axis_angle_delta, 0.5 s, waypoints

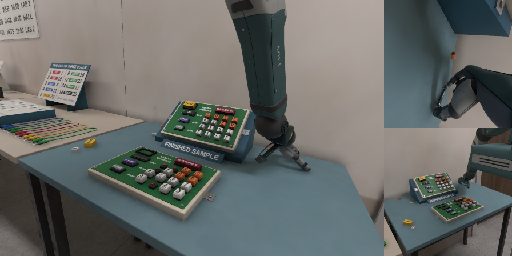R 724 -264 15, 34 -69 -64, 90 43 0, 41, tips 15 8 124, 15 85 125, 6 43 74. Base. Camera 63 -249 272, 82 50 -29, 53 -85 5

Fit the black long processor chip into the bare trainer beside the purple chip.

position: 0.0 0.2 0.0; rotation: 0.91 0.31 -0.26 1.7; gripper: 3.0; thumb: 0.0 0.6 0.0; index: 0.0 -1.0 0.0; middle: 0.0 0.0 0.0
base: 0.0 0.0 0.0
